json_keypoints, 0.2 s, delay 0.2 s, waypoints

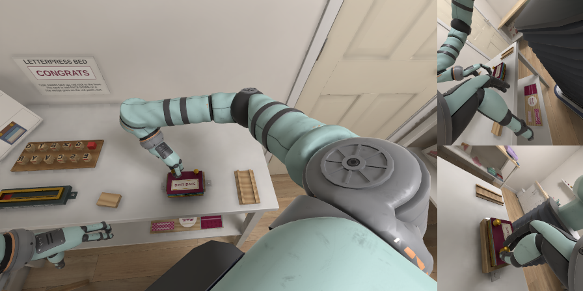R 406 -167 878, 1 0 -100, -99 -16 -1, 10, tips 12 27 104, 18 49 105, 3 51 105. L 331 102 917, 0 0 -100, 3 100 0, 81, tips 13 11 103, 18 -90 104, 3 -89 105. Base. Head -40 49. Camera 92 -50 1415, 45 -42 -79, -64 -77 5
{"right": {"points": [405.2, -166.3, 998.1, 421.2, -164.3, 878.2, 391.1, -169.2, 878.0], "thumb": [12.2, 27.1, 103.6], "index": [17.9, 49.4, 104.8], "middle": [3.1, 50.8, 104.7]}, "left": {"points": [330.9, 102.6, 1037.1, 332.0, 152.6, 917.0, 329.1, 52.0, 917.3], "thumb": [12.7, 11.1, 103.0], "index": [17.7, -89.5, 104.0], "middle": [3.3, -89.4, 105.1]}, "base": [0.0, 0.0, 0.000], "head": [-0.698, 0.850]}

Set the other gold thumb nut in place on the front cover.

{"right": {"points": [404.2, -166.9, 990.4, 415.8, -164.9, 870.5, 396.0, -168.2, 870.2], "thumb": [12.2, 33.2, 101.8], "index": [17.0, 46.0, 104.0], "middle": [3.3, 48.2, 103.7]}, "left": {"points": [331.1, 102.4, 1037.0, 331.6, 152.6, 917.0, 330.2, 52.1, 917.0], "thumb": [12.8, 10.3, 103.1], "index": [17.6, -89.5, 104.0], "middle": [3.3, -89.3, 105.0]}, "base": [-0.3, -0.1, 0.000], "head": [-0.685, 0.852]}
